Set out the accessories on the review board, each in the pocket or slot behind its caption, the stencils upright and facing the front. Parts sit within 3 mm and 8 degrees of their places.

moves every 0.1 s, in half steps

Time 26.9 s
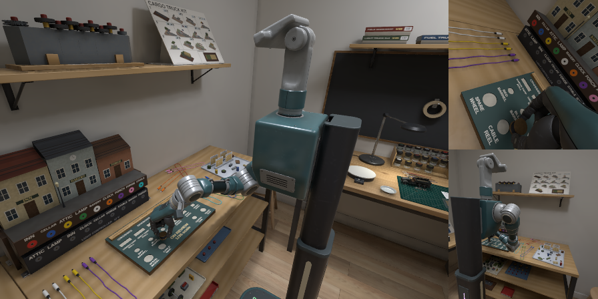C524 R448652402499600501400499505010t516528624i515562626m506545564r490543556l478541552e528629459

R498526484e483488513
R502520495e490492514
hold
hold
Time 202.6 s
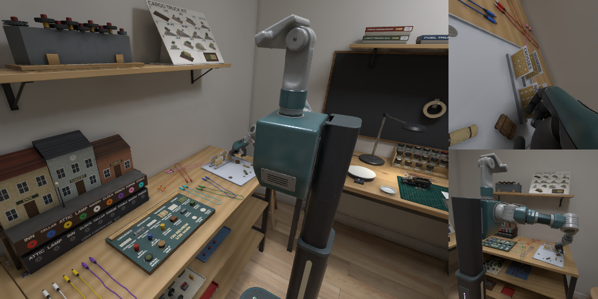C524 R527658582498596526400500493024t516520606i517574607m506543574r490540566l478539559e601563527

R503520497
R500506496
hold
hold
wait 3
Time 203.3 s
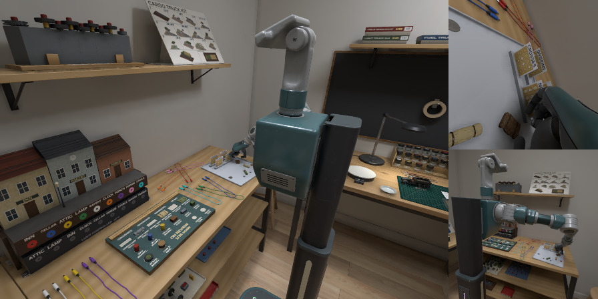C524 R527660582498596527400500493024t516520606i517574607m506543574r490540566l478539559e600564527

hold
R500496494
hold
R500496496
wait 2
R500504496
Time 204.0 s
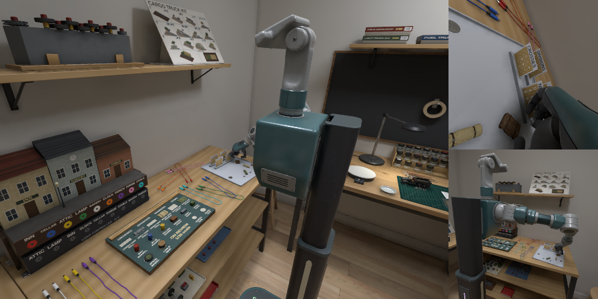C524 R527660582498596527400500493024t516520606i517574607m506543574r490540566l478539559e600564527

R500514496
R499524496
R499526498
R499522496
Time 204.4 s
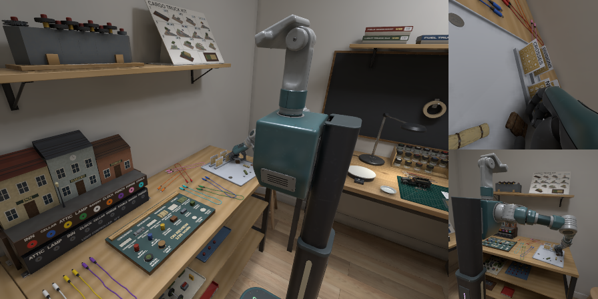C524 R527665582498596526400500492024t516520606i517574607m506543574r490540566l478539559e598566527

R501514497e494520500
R500506496e499516498
hold
hold
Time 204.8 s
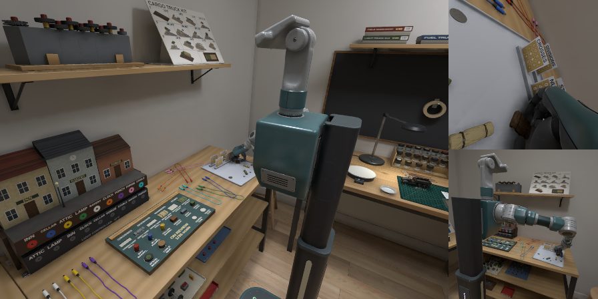C524 R527667582498596527400500493024t516520606i517574607m506543574r490540566l478539559e598569527

Rt500503500i500498500
Rt501505500i501495500
hold
Ri501495500
Rt500502500i500496500
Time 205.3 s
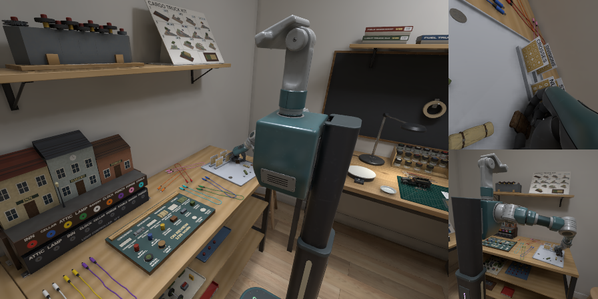C524 R527667582498596527400500493017t517525606i517569607m506543574r490540566l478539559e598569527

Ri500496500
Rt500502500i500496500
Rt500503500i500496500
Rt500500499i500499500
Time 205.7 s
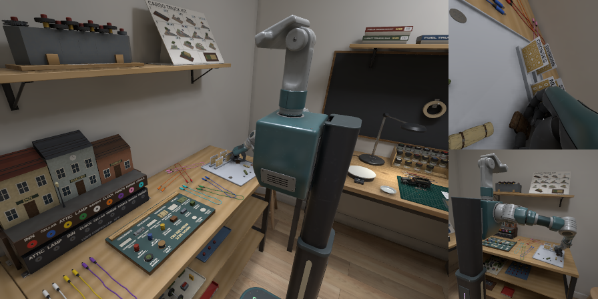C524 R527667582498596527400500493014t517526607i517566608m506543574r490540566l478539559e598568527

Rt500502499i500497499m500500498r500500498l501500499
Rt501503498i501496498m500500497r500500497l501500497
Rt501505499i501495498m500500497
Rm500500497r500500497
